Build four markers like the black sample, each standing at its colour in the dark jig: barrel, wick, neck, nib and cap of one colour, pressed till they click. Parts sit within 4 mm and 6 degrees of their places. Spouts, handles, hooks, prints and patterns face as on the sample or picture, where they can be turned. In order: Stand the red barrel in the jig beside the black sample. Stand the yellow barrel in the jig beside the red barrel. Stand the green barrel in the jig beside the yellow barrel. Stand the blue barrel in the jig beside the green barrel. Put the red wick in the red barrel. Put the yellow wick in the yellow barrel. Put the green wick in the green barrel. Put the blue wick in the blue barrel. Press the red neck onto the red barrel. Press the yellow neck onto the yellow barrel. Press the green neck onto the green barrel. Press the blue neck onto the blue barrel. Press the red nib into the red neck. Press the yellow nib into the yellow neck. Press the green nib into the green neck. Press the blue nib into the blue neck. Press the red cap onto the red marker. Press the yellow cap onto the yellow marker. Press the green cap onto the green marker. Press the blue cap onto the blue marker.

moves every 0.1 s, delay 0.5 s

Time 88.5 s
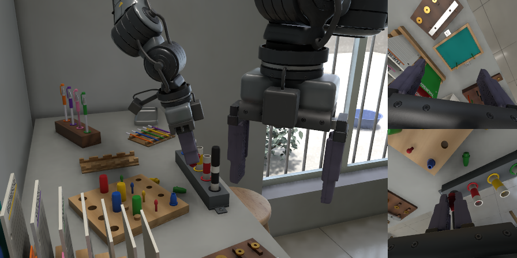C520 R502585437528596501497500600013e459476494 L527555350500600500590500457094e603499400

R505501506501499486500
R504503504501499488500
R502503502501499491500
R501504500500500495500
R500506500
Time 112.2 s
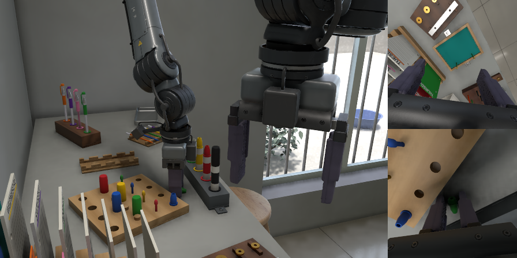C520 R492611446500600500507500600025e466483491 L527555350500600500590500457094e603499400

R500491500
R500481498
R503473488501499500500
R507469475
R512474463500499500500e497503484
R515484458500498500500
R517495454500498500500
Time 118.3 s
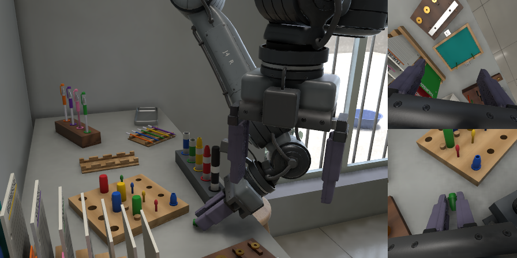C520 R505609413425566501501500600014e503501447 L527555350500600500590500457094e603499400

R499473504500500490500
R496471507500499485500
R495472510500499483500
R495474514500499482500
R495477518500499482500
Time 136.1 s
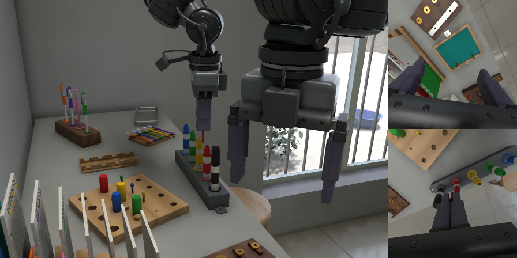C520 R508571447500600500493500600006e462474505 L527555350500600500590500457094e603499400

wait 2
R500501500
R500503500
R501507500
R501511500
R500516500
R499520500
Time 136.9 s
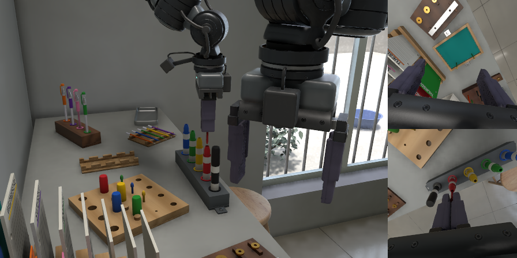C520 R509573448500600500493500600006e463473506 L527555350500600500590500457094e603499400

R500518500
R500513500e506505501
R500507500
hold
hold
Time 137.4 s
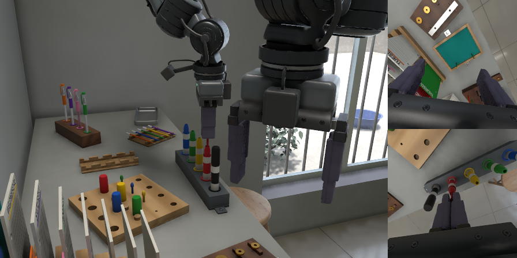C520 R510577449500600500493500600006e464475506 L527555350500600500590500457094e603499400

hold
R500503501500500500513
R500500501500500500516
hold
hold
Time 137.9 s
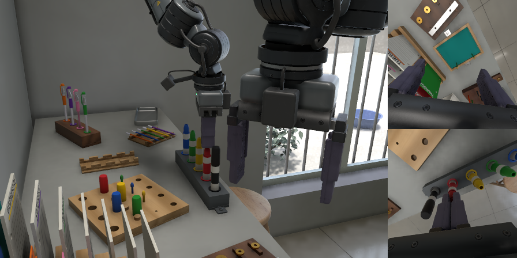C520 R510582448500600500493500600006e466477506 L527555350500600500590500457094e603499400

hold
R499498500
R493490497
R485485493
R471493484
R460506477
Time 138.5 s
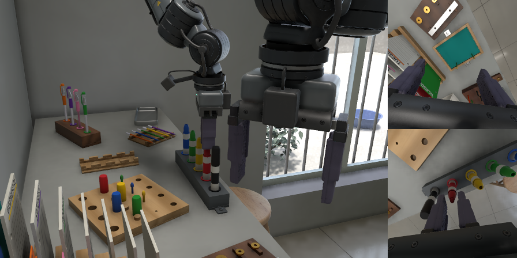C520 R510582448500600500493500600022e466477506 L527555350500600500590500457094e603499400

R455515473
R455519473
R458523474
R462527477
R474528483
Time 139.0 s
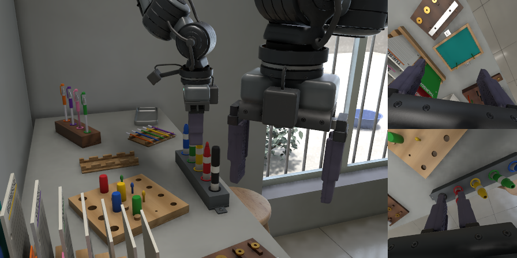C520 R500579444500600500493500600022e463475505 L527555350500600500590500457094e603499400

R486526491
R495516497
hold
hold
hold
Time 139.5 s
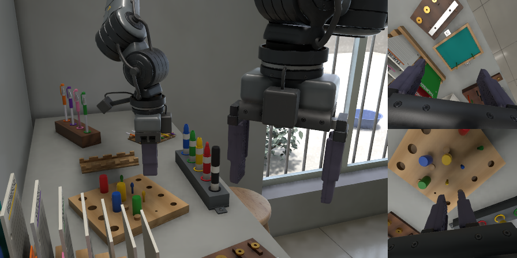C520 R479590431500600500493500600022e462479494 L527555350500600500590500457094e603499400

R500507501
R500514500
R501513500
R501508500
R499504500
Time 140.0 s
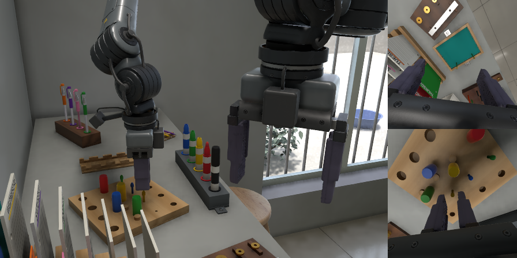C520 R475597428500600500493500600022e464483490 L527555350500600500590500457094e603499400

hold
hold
R500500500500500500478
R500500500
hold
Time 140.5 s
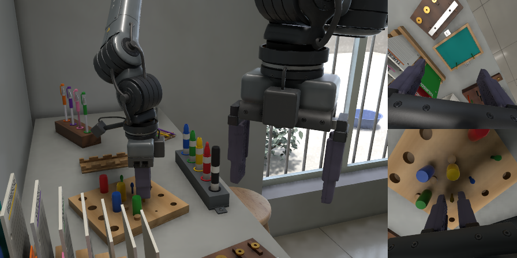C520 R475602429500600500493500600022e466485489 L527555350500600500590500457094e603499400

hold
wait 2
R500498500
R500490500
R501480501
R507469507
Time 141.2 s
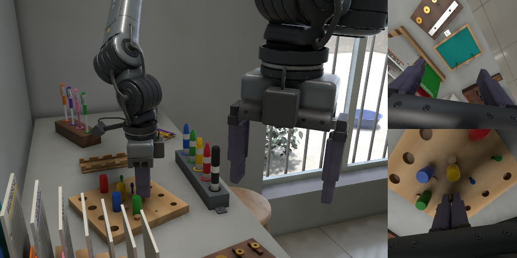C520 R475602429500600500493500600006e466485489 L527555350500600500590500457094e603499400

R515462516
R523465526
R530471533
R534475537
R534477538
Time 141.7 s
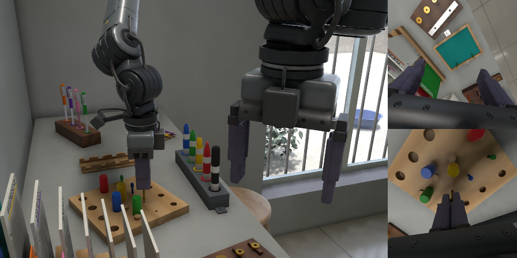C520 R476596429500600500493500600006e465483490 L527555350500600500590500457094e603499400

R534477537
R533479536
R527487530
R520496522
R511502512
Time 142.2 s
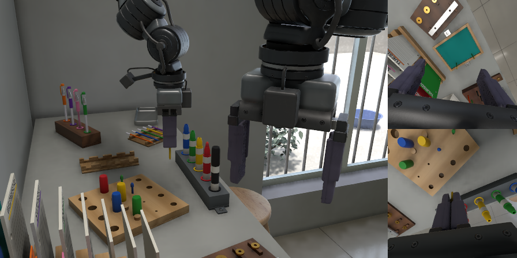C520 R491579445500600500493500600006e459471503 L527555350500600500590500457094e603499400

R504505503
hold
R500502499
hold
hold
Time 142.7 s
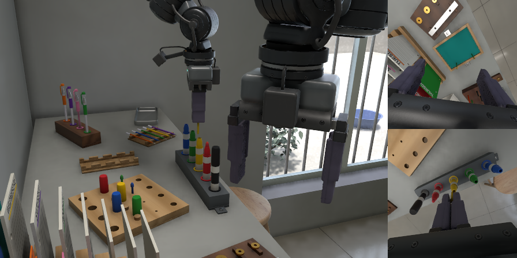C520 R505572461500600500493500600006e458462512 L527555350500600500590500457094e603499400

R499501500
R499502501
R500507501500500499500
R500512500
R500517499
R501520500
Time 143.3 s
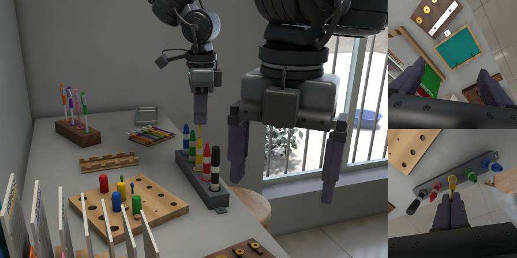C520 R505573461500600500493500600006e458463512 L527555350500600500590500457094e603499400

R501518501
R500513500
R499507500
hold
hold
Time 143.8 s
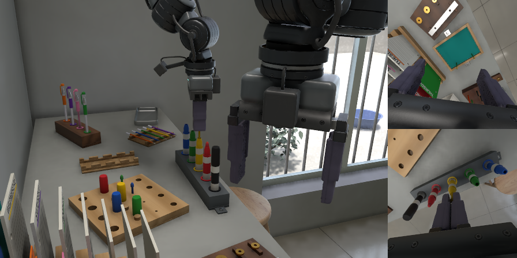C520 R505578461501600500493500600006e460465512 L527555350500600500590500457094e603499400

hold
R499503501500500501513
R499500501500500501516
R499500500
R499500500
hold
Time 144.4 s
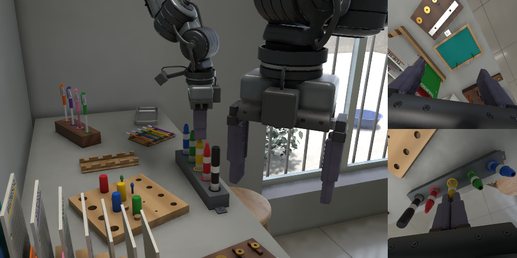C520 R505582461501600500493500600006e462468512 L527555350500600500590500457094e603499400

hold
hold
R499498500
R496491499
R489486497
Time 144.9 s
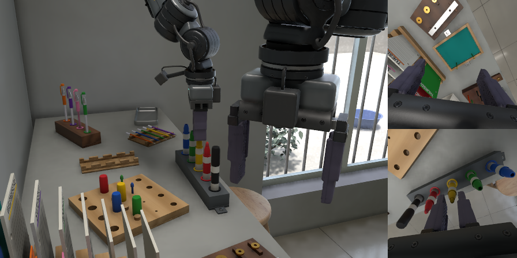C520 R505582461500600500493500600022e462468512 L527555350500600500590500457094e603499400

R474495492
R461508488
R456516486
R456518486
R457518486
R456518485
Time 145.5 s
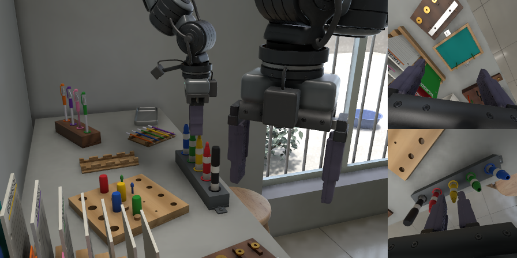C520 R502578460500600500493500600022e460465512 L527555350500600500590500457094e603499400

R457519486
R459519487
R468518489
R479516493
R491510497
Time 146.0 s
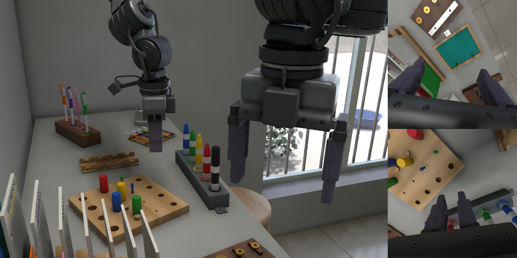C520 R478587452500600500493500600022e457465507 L527555350500600500590500457094e603499400

hold
hold
hold
R500507500
R500513500
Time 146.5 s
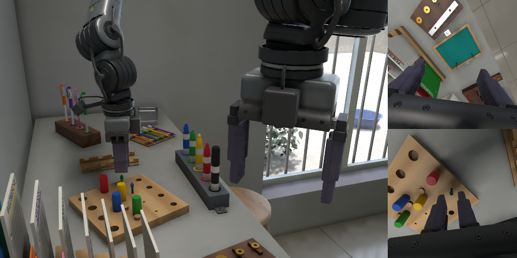C520 R461597447500600500493500600022e458472500 L527555350500600500590500457094e603499400

R501513500
R500508500
R499504500
hold
hold
R500500500500500500478
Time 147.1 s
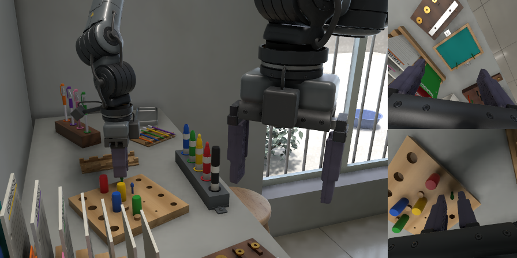C520 R460600447500600500493500600022e459474498 L527555350500600500590500457094e603499400

hold
hold
hold
hold
hold
R500498500
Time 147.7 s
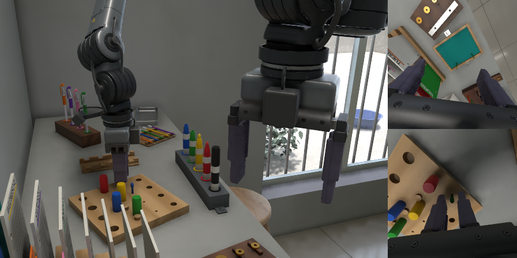C520 R460602447500600500493500600022e460476497 L527555350500600500590500457094e603499400

R500490500
R501480501
R506471504
R515466510
R525469516
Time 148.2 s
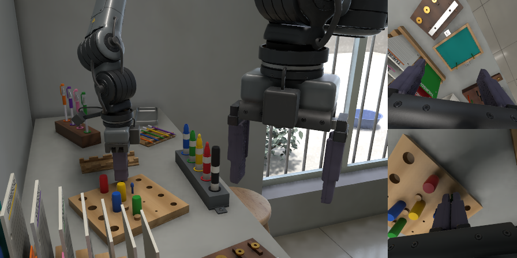C520 R460602447500600500493500600006e460476497 L527555350500600500590500457094e603499400

R533476521
R538480524
R539482525
R538483525
R538482525
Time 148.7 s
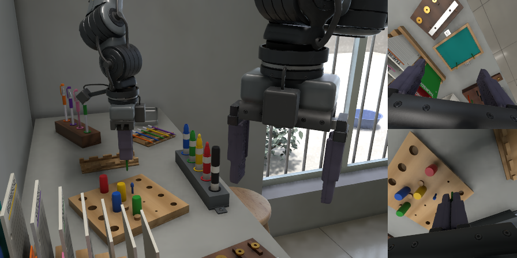C520 R465588450500600500493500600006e455467503 L527555350500600500590500457094e603499400

R537481525
R535482523
R529489518
R521497513
R511503507
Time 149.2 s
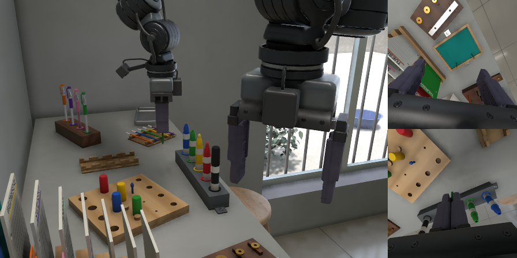C520 R485577463500600500493500600006e453456510 L527555350500600500590500457094e603499400

R503505502
R500504500
hold
hold
hold
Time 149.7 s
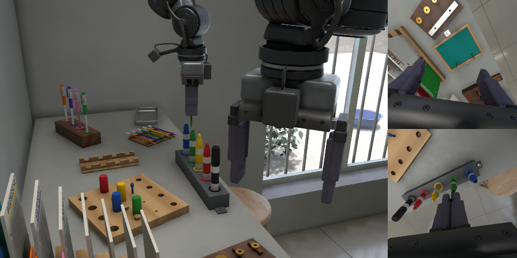C520 R501571473500600500493500600006e453452514 L527555350500600500590500457094e603499400

R500501500
R500503500
R500507500
R500512500
R501517500500500499500
R500520500
R500518500
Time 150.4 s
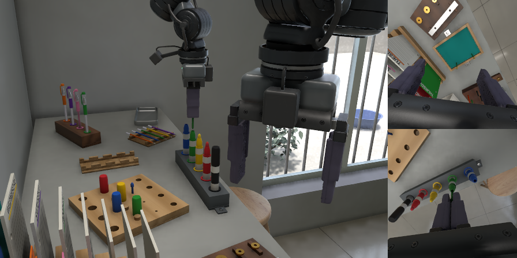C520 R501573473500600500493500600006e454453515 L527555350500600500590500457094e603499400

R500513500
R500507501
hold
R500507501
hold
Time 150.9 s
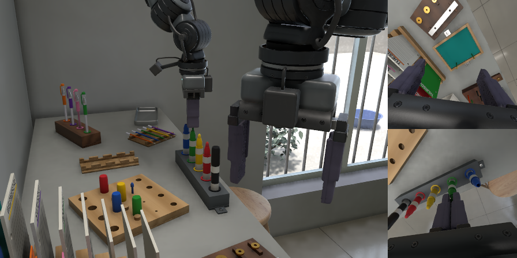C520 R501579473501600500493500600006e458458515 L527555350500600500590500457094e603499400

R500506501500500500513
R500503501
R500500501500500501516
hold
R500500500
hold
R499498499
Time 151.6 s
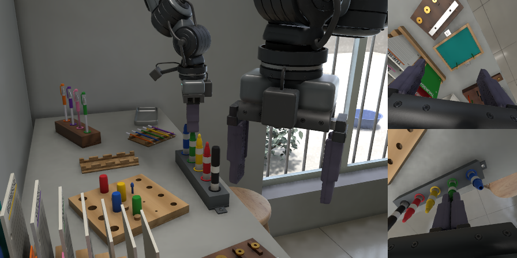C520 R501582473501600500493500600006e459460515 L527555350500600500590500457094e603499400

R497490497500498500500
R492484492500494500500
R480490480500489500500
R469501468500486500500
R465508462500486500500
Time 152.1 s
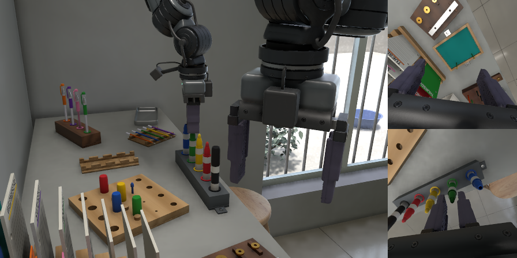C520 R501582473500600500493500600022e459460516 L527555350500600500590500457094e603499400

R465512462501487500500
R465516463501488500500
R466518463500488500500
R468521465500487500500
R471525468500487500500
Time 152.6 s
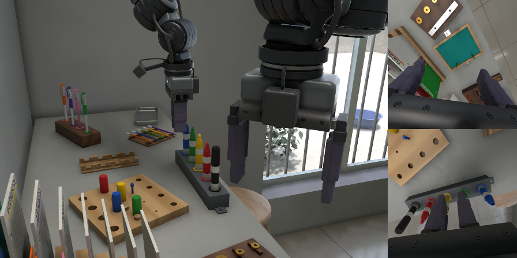C520 R493578465500600500478501598022e455457512 L527555350500600500590500457094e603499400

R480526477500489500500
R488524487499492501500
R495514495499496501500
hold
R500500500
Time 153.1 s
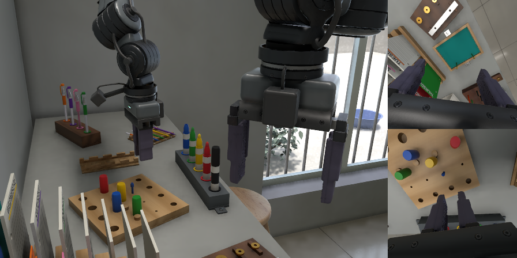C520 R472589443500600500453500588022e456469500 L527555350500600500590500457094e603499400

R500500500500500500500
hold
hold
R500507500
R500514500
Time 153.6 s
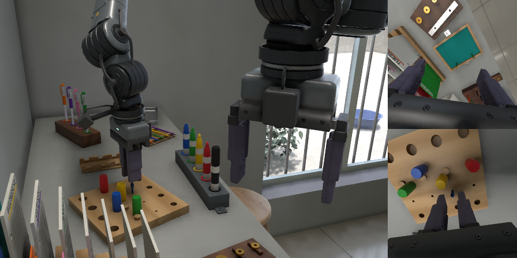C520 R468597438500600500444500583022e459476493 L527555350500600500590500457094e603499400

R501513500
R500508500
R499504500
hold
hold
R500500501500500500478
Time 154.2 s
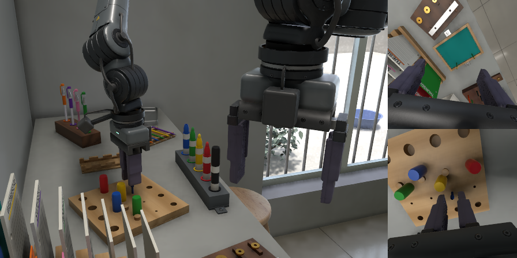C520 R468600438500600500444500583022e460477492 L527555350500600500590500457094e603499400

hold
hold
hold
hold
hold
hold
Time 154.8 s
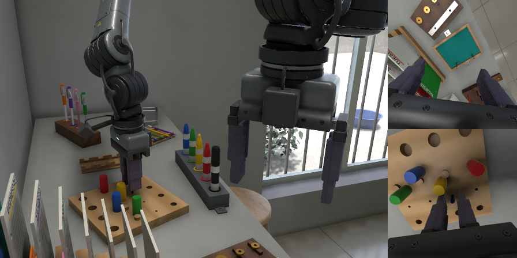C520 R468602438500600500444500583022e461479492 L527555350500600500590500457094e603499400

hold
R500498500e502501503
R500490500
R502481501
R506471510
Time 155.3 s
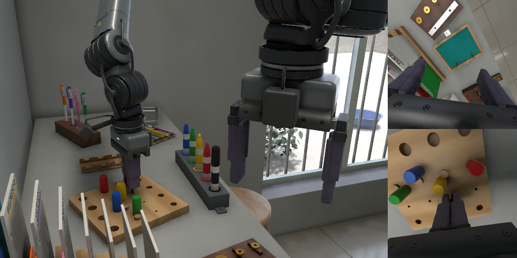C520 R468602438500600500444500583006e461479492 L527555350500600500590500457094e603499400

R512466521
R519470532
R525477539
R528482542
R527483543
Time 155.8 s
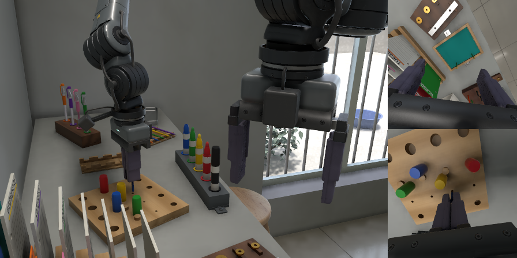C520 R468596438500600500444500583006e460477494 L527555350500600500590500457094e603499400

R526482543
R526481543
R525481543
R524481541
R520488533
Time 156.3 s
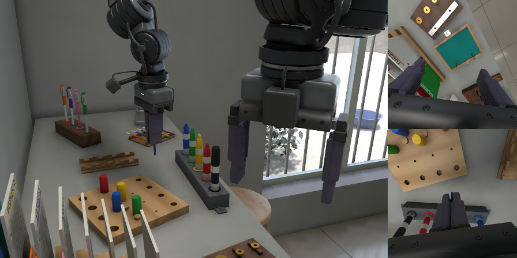C520 R479583455500600500444500583006e453461506 L527555350500600500590500457094e603499400

R514496524
R508502513
R502505504
hold
R500501499
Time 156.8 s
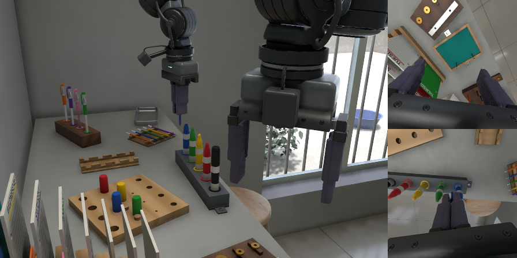C520 R493573478500600500444500583006e450446512 L527555350500600500590500457094e603499400

hold
hold
R500501500
R499503500
R499507500
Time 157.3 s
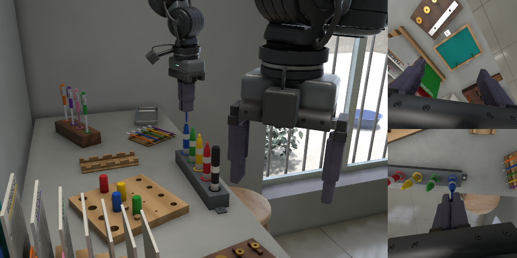C520 R497573485500600500444500583006e451445514 L527555350500600500590500457094e603499400

R500512500
R500517500
R500520500
R500518500
R501513500
R500507500
hold
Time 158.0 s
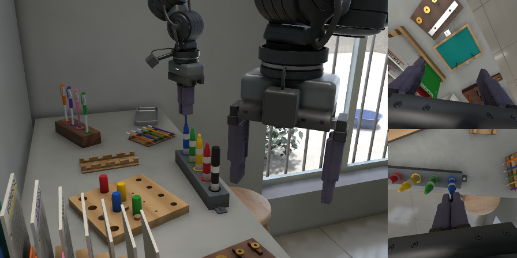C520 R497576485500600500444500583006e452448515 L527555350500600500590500457094e603499400

hold
R500503500500500500510
R500500500500500500513
R500500500
hold
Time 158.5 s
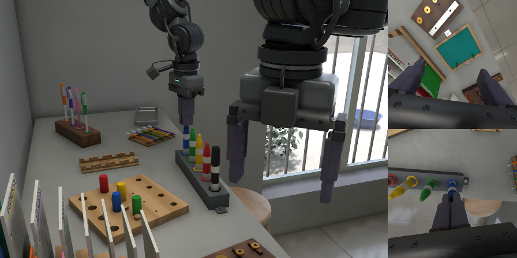C520 R497582485500600500444500583006e455453516 L527555350500600500590500457094e603499400

hold
R499498499500500500514
R496490496500498500500
R490483491500497500500
R479490479500495500500
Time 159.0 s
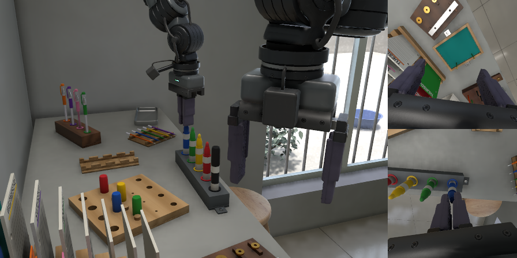C520 R497582485500600500444500583010e455453516 L527555350500600500590500457094e603499400

R469503468500494500500
R464510463500494500500
R464512464501494500500
R464513464500495500500
R464513463500495500500
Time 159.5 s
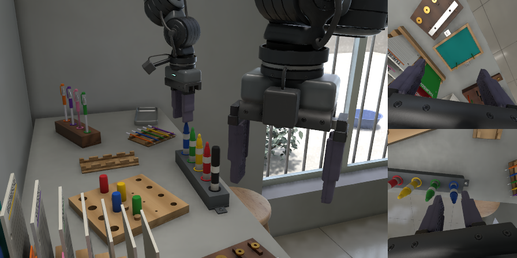C520 R495578483500600500442500582033e452449514 L527555350500600500590500457094e603499400

R464513464500495500500
R465513463500496500500
R465513463500496500500
R467513465500495500500
R473514472500495501500
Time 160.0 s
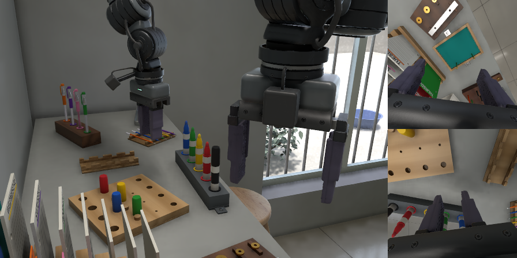C520 R474583462500600500433500574033e451454508 L527555350500600500590500457094e603499400

R482514481500496501500
R492509491
hold
R499500501500500500500
R500500501
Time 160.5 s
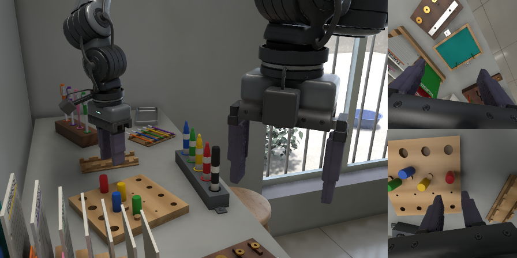C520 R455591443500600500427500568033e453466498 L527555350500600500590500457094e603499400

R500502500
R500512501
R501521501
R501520500
R500514499
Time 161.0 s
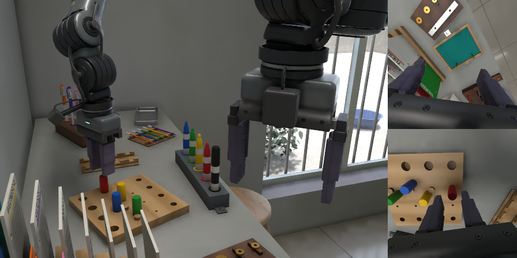C520 R452594439500600500425500566033e454471493 L527555350500600500590500457094e603499400

R499507500
R500503500
hold
R500500500500500500467
hold
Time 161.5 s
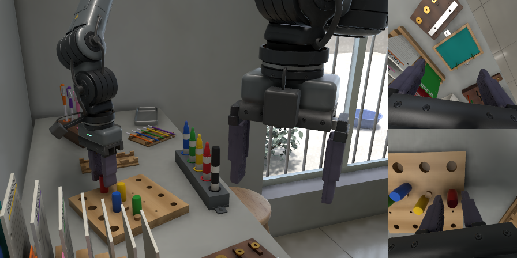C520 R452601440500600500425500566033e457475490 L527555350500600500590500457094e603499400

hold
hold
hold
hold
R500498500
R500490500
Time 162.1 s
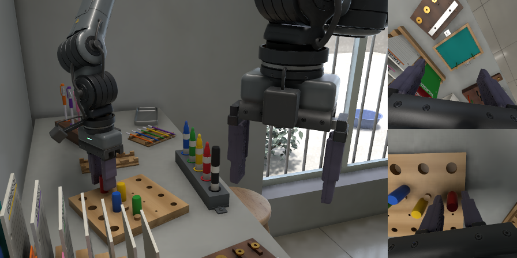C520 R452603439500600500425500566033e458476489 L527555350500600500590500457094e603499400

R501481500500499500500
R512472502500493500500
R527468504500488500500
R540473507500486500500
R548479508500486500500
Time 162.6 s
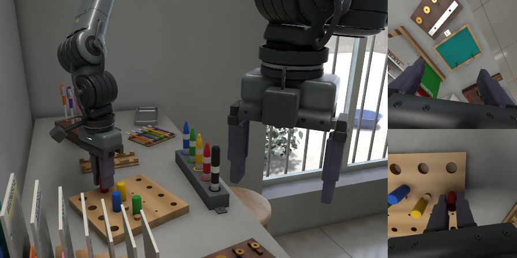C520 R452602440500600500425500566018e458476489 L527555350500600500590500457094e603499400

R552482508500487499500
R552483508500488499500
R551484508500489500500
R551484508500489500500
R551484508500490500500
